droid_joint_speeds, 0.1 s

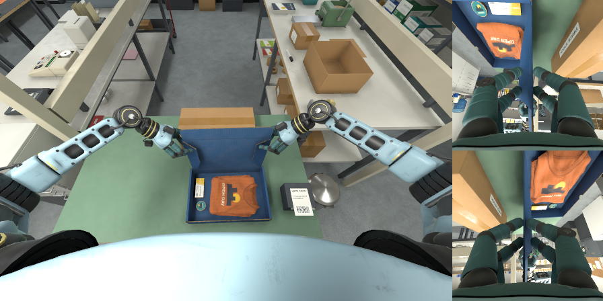R joints 44 54 -61 94 -78 64 23, 453 -148 258, -6 64 -76, -100 -3 5, 3, tips 19 -13 129, 19 6 126, -19 12 129, -19 -12 129. L joints 36 55 -53 99 -83 64 28, 443 149 258, -2 -64 -77, 100 3 -5, 15, tips 19 16 131, 19 -15 131, -19 -17 131, -19 16 131. Torso joints 920. Base. Head 0 60. Camera 120 -1 803, 50 0 -87, 0 -100 0

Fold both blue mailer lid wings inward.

[0.00, 0.00, 0.00, 0.00, 0.00, 0.00, 0.00, 1.00, 0.000, 0.000, 0.000, 0.000, -0.013, -0.001, 0.000, -0.012, 0.002, 0.000, 0.009, 0.001, 0.00, 0.00, 0.00, 0.00, 0.00, 0.00, 0.00, 0.86, 0.000, 0.000, 0.000, 0.000, 0.000, 0.000, 0.000, 0.000, 0.000, 0.000, -0.015, -0.002, 0.000, 0.000, 0.000, 0.00, 0.00, 0.00]
